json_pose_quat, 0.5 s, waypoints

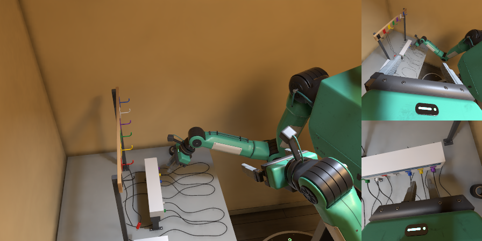R 499 -540 141, 53 -21 -82, -36 -93 1, 30. L 517 24 714, -15 -81 -56, -99 14 6, 110. Camera 983 425 1329, -38 -67 -64, -87 49 0
{"right": {"position": [0.499, -0.540, 0.141], "rotation": [0.059, 0.938, -0.171, 0.295], "gripper": 0.030}, "left": {"position": [0.517, 0.024, 0.714], "rotation": [0.371, 0.589, -0.659, 0.285], "gripper": 0.110}}

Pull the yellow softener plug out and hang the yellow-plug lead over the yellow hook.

{"right": {"position": [0.500, -0.545, 0.134], "rotation": [0.060, 0.938, -0.171, 0.295]}, "left": {"position": [0.516, 0.024, 0.714]}}
